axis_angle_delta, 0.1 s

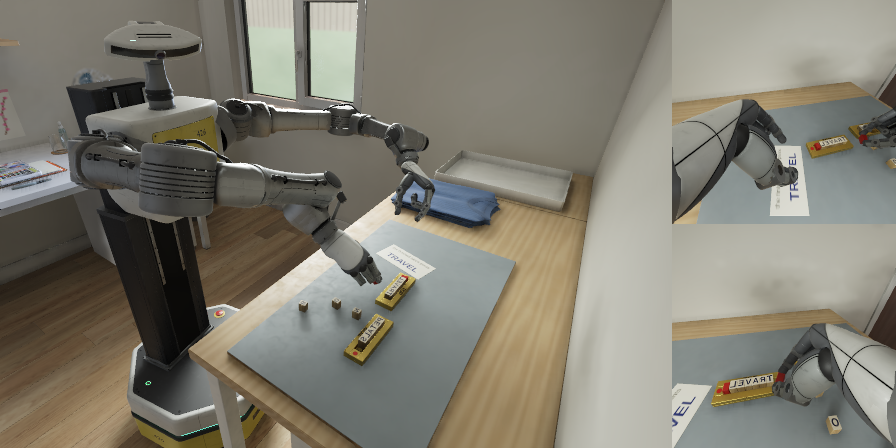R 676 -35 87, 38 42 -82, 78 -62 5, 5, tips 16 34 134, 17 63 135, 7 47 71, -11 45 62. L 694 191 152, -13 -55 -82, -99 17 5, 26, tips 14 -21 134, 16 -81 135, 7 -47 80, -11 -43 71. Base. Camera 863 -708 622, -34 80 -50, 91 41 2

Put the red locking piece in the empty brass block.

right position: 0.6 -5.0 0.6; rotation: -0.12 -0.25 0.96 7.3; gripper: 0.0; thumb: 0.1 1.2 -0.4; index: 0.2 -1.2 -0.4; middle: 0.0 0.0 -0.2; ring: 0.0 0.1 -0.1
left position: 0.0 0.0 0.0; rotation: 1.00 -0.05 0.08 0.1; gripper: 2.7; thumb: 0.0 0.0 0.0; index: 0.0 0.0 0.0; middle: 0.0 0.0 0.0; ring: 0.0 0.0 -0.1
base: 0.0 0.0 0.0
